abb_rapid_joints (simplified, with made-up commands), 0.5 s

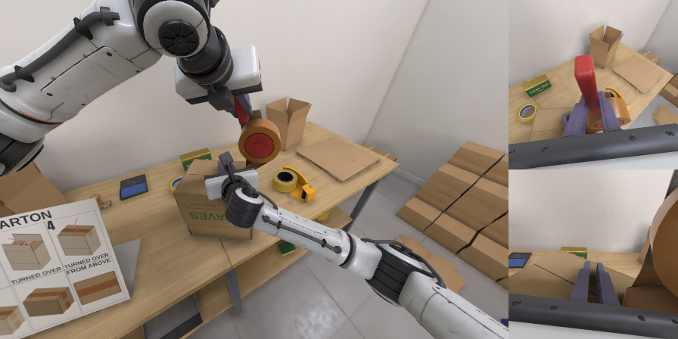R joints 52 4 -70 96 -10 -66 -118, 594 134 248, 89 36 -29, 38 -93 0, 14. L joints 98 28 -66 109 58 -95 78, 561 62 440, 76 -14 -64, -1 -98 20, 22. Torso joints 368. Base. Camera 154 5 589, 78 5 -63, 7 -100 0
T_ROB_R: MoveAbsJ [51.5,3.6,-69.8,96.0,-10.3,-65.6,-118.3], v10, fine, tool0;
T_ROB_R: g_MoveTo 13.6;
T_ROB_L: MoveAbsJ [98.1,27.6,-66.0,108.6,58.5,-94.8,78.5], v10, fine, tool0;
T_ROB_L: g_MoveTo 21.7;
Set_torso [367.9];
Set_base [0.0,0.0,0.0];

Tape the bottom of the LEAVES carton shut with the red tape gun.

T_ROB_R: MoveAbsJ [52.6,3.2,-69.3,96.0,-8.0,-67.1,-119.4], v10, fine, tool0;
T_ROB_L: MoveAbsJ [97.1,29.2,-65.4,109.5,58.8,-94.0,78.3], v20, fine, tool0;
T_ROB_L: g_MoveTo 0.0;
Set_base [-0.2,0.0,0.0];
